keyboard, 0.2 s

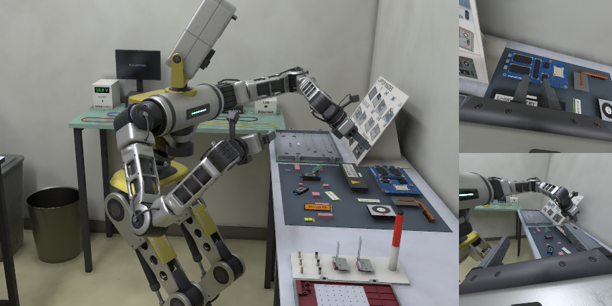R 73 405 1309, 38 8 92, 87 -36 -32, 110. L 459 486 1547, 76 65 -3, -4 0 -100, 26. Base. Camera 1415, 1 32 95, 100 -2 0

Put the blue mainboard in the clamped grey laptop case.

L> d30 f30 s2
